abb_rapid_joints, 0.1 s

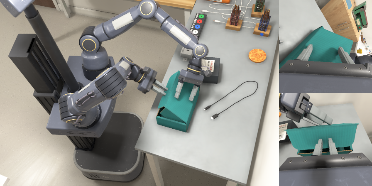R joints -15 46 35 125 73 -79 134, 447 -32 975, 78 -19 -60, -24 -97 0, 18. L joints 5 65 32 62 3 70 138, 544 -52 963, -30 -72 -62, -71 -26 65, 80. Torso joints 524. Base. Camera 600 -796 2178, -19 52 -83, 98 13 -14
T_ROB_R: MoveAbsJ [-15.2,46.1,35.3,125.2,72.7,-78.6,134.3], vmax, fine, tool0;
T_ROB_R: g_MoveTo 18.2;
T_ROB_L: MoveAbsJ [5.2,64.8,31.9,62.0,3.0,69.6,138.4], vmax, fine, tool0;
T_ROB_L: g_MoveTo 80.1;
Set_torso [524.3];
Set_base [0.0,0.0,0.0];

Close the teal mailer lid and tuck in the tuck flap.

T_ROB_R: MoveAbsJ [-17.6,51.3,31.2,126.4,65.8,-83.4,141.2], vmax, fine, tool0;
T_ROB_L: MoveAbsJ [6.6,62.7,32.4,67.7,2.1,63.9,134.9], vmax, fine, tool0;
Set_base [-0.2,0.1,0.0];
